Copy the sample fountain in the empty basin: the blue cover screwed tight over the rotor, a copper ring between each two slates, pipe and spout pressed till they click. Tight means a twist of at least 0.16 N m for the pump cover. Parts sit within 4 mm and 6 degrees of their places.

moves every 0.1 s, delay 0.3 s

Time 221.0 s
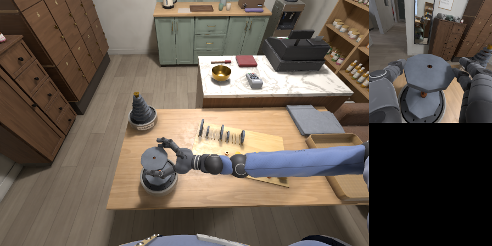C551 R465672343407527526524489596120t500430679i515579678m485566681e650621313 E500550

hold
R499499498
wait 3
R499507499e500501499
R499517499e498506497
R499528499e496511495
R499535500e494514494
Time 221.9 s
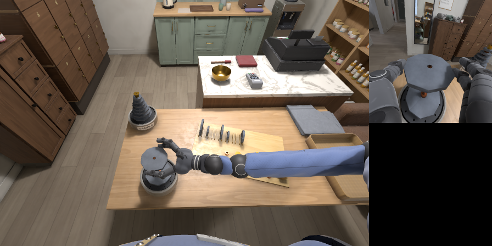C551 R465673343407526526524489596120t500430679i515579678m485566681e650621312 E500550

R500540499e493516494
R500540499500501500500e492517493
R499537499e492516494
R499533499e492513495
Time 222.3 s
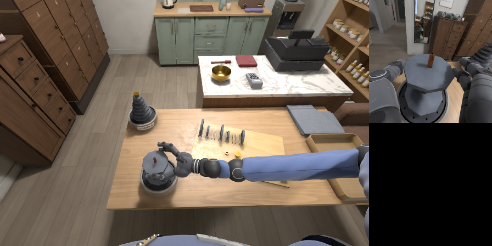C551 R465686343407526526524490596120t500430679i515579678m485566681e647627311 E500550

R499525499e494510496
R499516498e496506497
R499508499
hold
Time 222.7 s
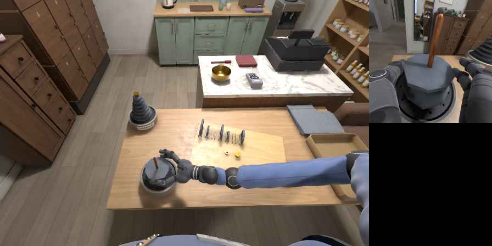C551 R465701343407526527525490596120t500430679i515579678m485566681e643633309 E500550

hold
hold
Rt500496500m500509499
Rt500497501m500511499
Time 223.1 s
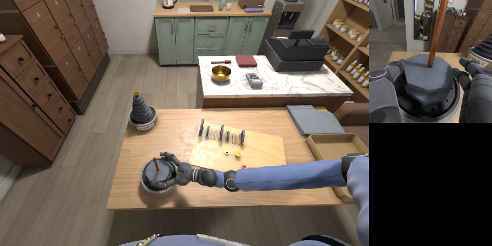C551 R465705343407526527525490596120t500430679i515579678m485566681e642634309 E500550

Rm500513498
Rt500497501m500509499
Rt500495499m500501500
Rt500495498m500497500
Rt500496497m500497499
